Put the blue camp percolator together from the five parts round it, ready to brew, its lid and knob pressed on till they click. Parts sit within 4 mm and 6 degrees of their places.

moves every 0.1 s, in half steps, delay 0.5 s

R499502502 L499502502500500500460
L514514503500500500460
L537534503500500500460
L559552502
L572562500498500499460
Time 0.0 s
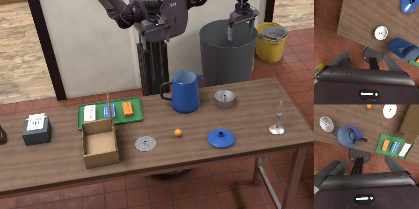C539 R480735648500600500411500454110e412669682 L581743671500600500411500454110e577672747

L576566502498500499460
R499500504 L578568502500500500460
L576566502500500500472
L576566502e533546484
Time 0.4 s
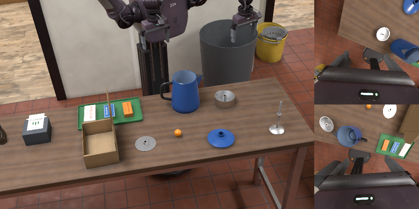C539 R480735648500600500411500454110e412669682 L587748671500600500411500454100e579673747

L576568502e538556484
L576570502e535560481
L570572502e529560479
L561574501e525562479
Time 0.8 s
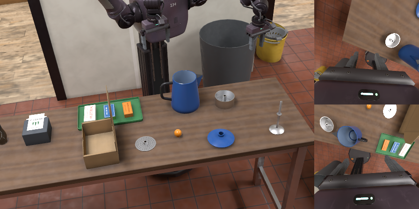C539 R480735649500600500411500454110e412669682 L604762670499600500411500454043e587681744

L546568502e517552483
L525556502e514542490
L508536501
hold
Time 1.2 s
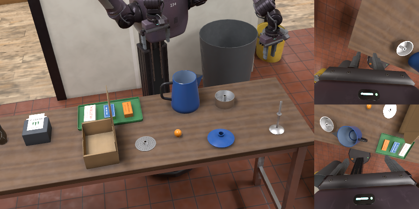C539 R480735649500600500411500454110e412669682 L621777671499600500411500454036e594692740

L497502501
hold
hold
hold
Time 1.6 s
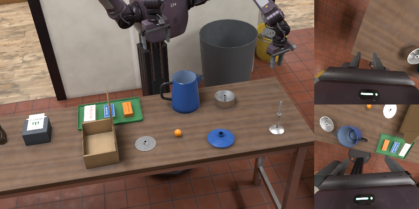C539 R480735649500600500411500454110e412669682 L630791671499600500411500454036e598704737

hold
L497500503
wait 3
R497496501 L497496501
R497484501e503482499 L497484501e500482500
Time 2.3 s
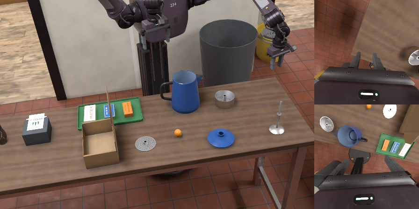C539 R480735649500600500411500454110e412669682 L630792670500600500411500454036e599705737

R499468502e501464498 L499466502e500464500
R499456504e502454501 L499454504e498456499
R497448503e505454504 L499448504e498454499
R497452501e506456502 L497454501e499456497
R499460502e503458499 L498460499e499458497
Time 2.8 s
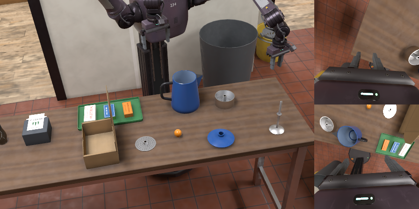C539 R480735649500600500411500454110e412669683 L630791671500600500411500454036e599705737

R499462502e503458499 L497462501e499460497
R497468501e499462496 L499466502e501462498
R497482503e496472492 L499480502e501472498
hold
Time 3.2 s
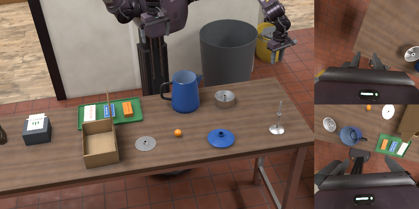C539 R480725649500600500411500454110e413660683 L630782671500600500411500454036e599696738

hold
hold
hold
hold
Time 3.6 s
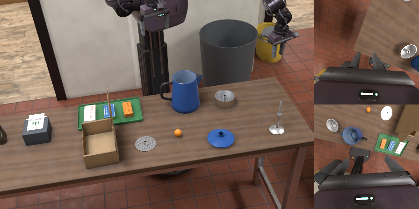C539 R480716648500600500411500454110e413651683 L630773671500600500411500454036e599686737

B502500499
B508499495
B516498489
B525496483
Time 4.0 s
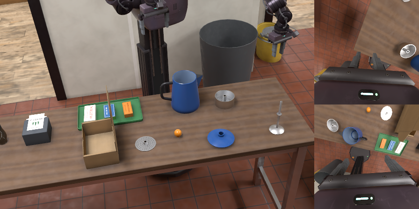C539 R480716648500600500411500454110e412649682 L630772670500600500411500454036e599685737

R500504494 B532495479
B538494475
B541493473
B543493471
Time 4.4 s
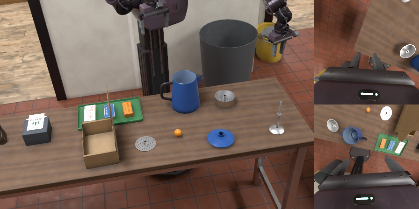C539 R480715648500600500411500454110e412649681 L629772669500600500411500454036e599685735

B543493471
B541494472
B538494475
B534495478
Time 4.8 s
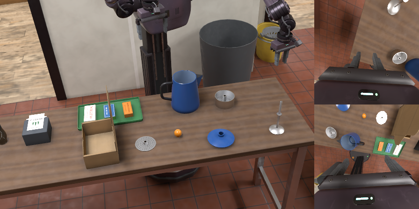C539 R477716635500600500408500460110e412649673 L628772646500600500408500460036e602685715

B528496481
B520497486
B511498492
hold
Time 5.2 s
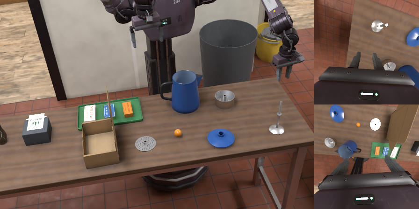C539 R472716617500600500405500468110e410649661 L623772615500600500405500468036e603685686

hold
hold
hold
hold
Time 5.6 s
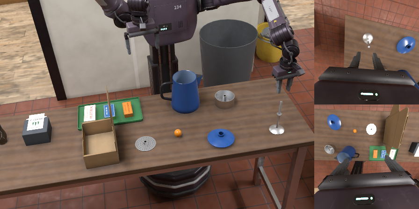C539 R468716605500600500403500474110e408649653 L618772595500600500404500474036e603685667

hold
L498500504
hold
hold
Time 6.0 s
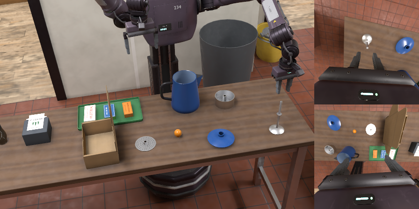C539 R467715606500600500403500474110e408649653 L618772594500600500403500474036e603685666

hold
L498532498e505526493
L497562496
L498578498
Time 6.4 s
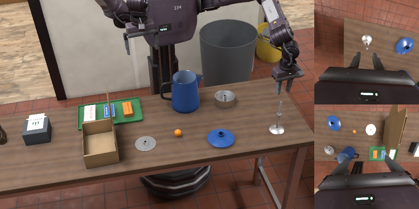C539 R467716605500600500403500474110e408649653 L618772594500600500403500474036e602685665

L498578500e507552489
L498568502
L500552502
L498526502
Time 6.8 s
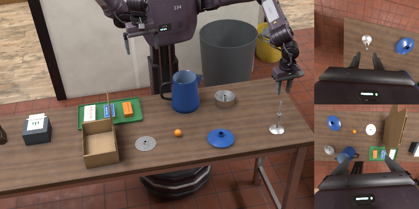C539 R467715605500600500403500474110e408649653 L618774594500600500403500474036e603687665

L498508502
hold
hold
L499500504500500500464
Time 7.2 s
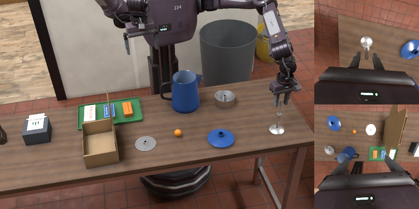C539 R467716605500600500403500474110e408649653 L618791593500600501403500474036e604697662

hold
L498500502
hold
hold
L500502502
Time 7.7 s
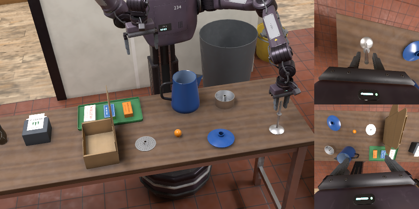C539 R467716605500600500403500474110e408649653 L617794593500600500403500474036e604699662

hold
hold
L495472505
L487442508498502498500
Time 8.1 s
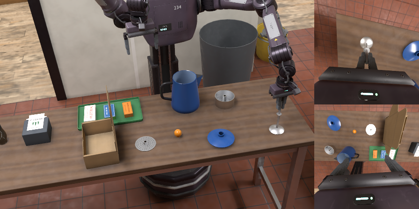C539 R467716605500600500403500474110e408649653 L617794593500600500403500474009e604699662

L464424516498504498500
L440422527500504500500
L426424531502506502500
L421432532502506500500e503458527
L417436536500506500500e497450526
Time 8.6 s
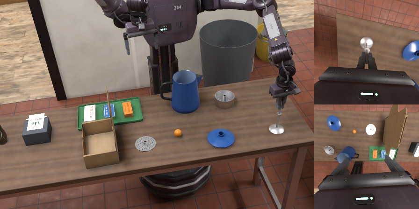C539 R467716605500600500403500474110e408649653 L617792593500600500403500474009e605698663

L416438540e491444527
L422438547502504502500e490448529
L427438553502506502500e490448533
L434438560500506500500e489446541
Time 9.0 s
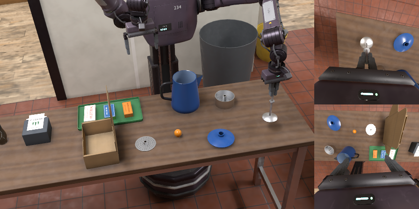C539 R467715605500600500403500474110e408649653 L606775598500600499403500477009e608689670

L441438569500506500500e490448549
L448436576e489450557
L453438581502504502500e494462560
L461440584502506502500e504480561
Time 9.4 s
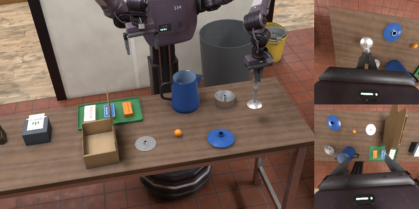C539 R467716605500600500403500474110e408649653 L588761606501600499402500481009e607678677

L467442587502506500500e508490562
L469450587502506500500e504490563
L471462583e500488563
L478488564502502500500e504498545
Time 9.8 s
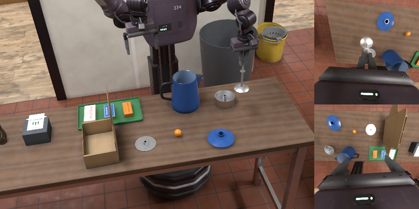C539 R467716605500600500403500474110e408649652 L575747620501600499401501485009e605667688

L485512540502504500500e509508521
L492514517
L498504504500500502500
hold
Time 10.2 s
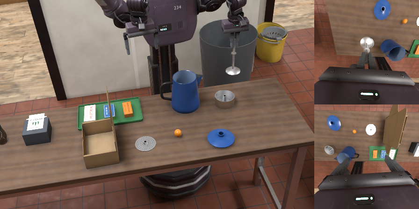C539 R467716605500600500403500474110e408649652 L568735639501600499401501489009e606663703

L498500504
B500499500
B497493497
B492481493
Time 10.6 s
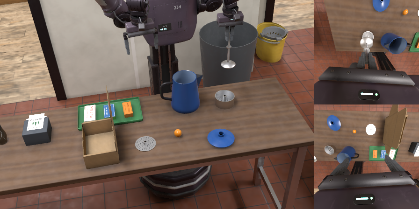C539 R467715605500600500403500474110e408649652 L565734648501600500400501491009e607664709

B487468489
B483458485
B480451482
B478447481
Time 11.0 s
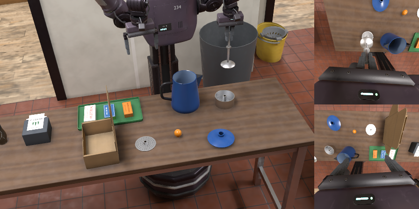C539 R467715605500600500403500474110e408649652 L564734648500600500400500491009e608664709

B478448482
B480453483
B484461486
B489472490
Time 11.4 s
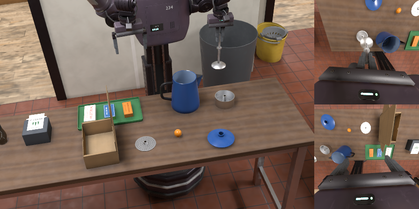C539 R451715607499600500403499477110e393649657 L550734648500600500400500494009e594664707

L508504500 B494484494
hold
hold
hold
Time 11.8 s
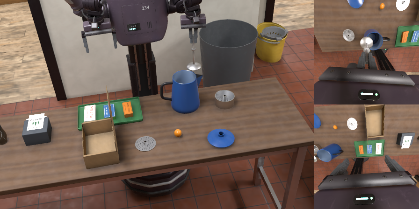C539 R419716613500600500401500483110e366649666 L520734648500600500400500500009e569664705

hold
hold
hold
hold
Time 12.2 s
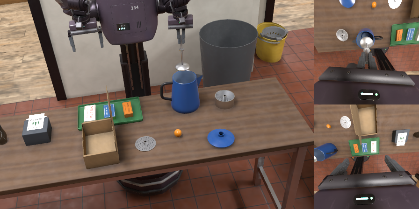C539 R408716616500600500401500485110e356649669 L510734648500600500400500502009e560664704

hold
L502524502
L502546502
L502550502
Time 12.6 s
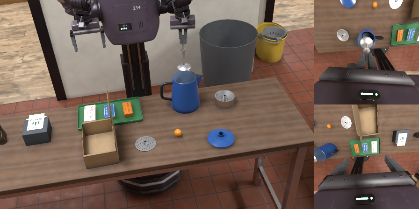C539 R410716616500600500401500485110e356649669 L511734648500600500400500502009e561664704

L502540502
L500522502
L500508502
hold
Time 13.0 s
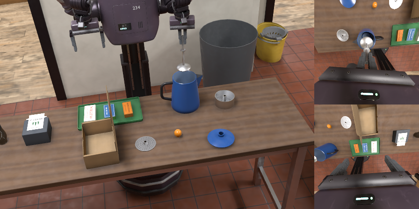C539 R409716616500600500401500485110e356649669 L511736648500600500400500502009e561665704

hold
L500528504
L500556506e506512488
L500572506e506522478
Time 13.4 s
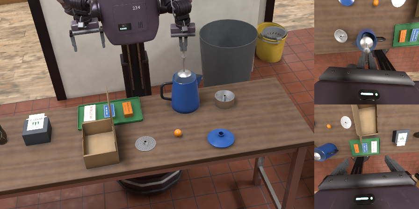C539 R410716616500600500401500485110e356649669 L512744648500600500400500502009e563669701

L500576504500500500500e513536468
L500578502
L498580502
L498580504
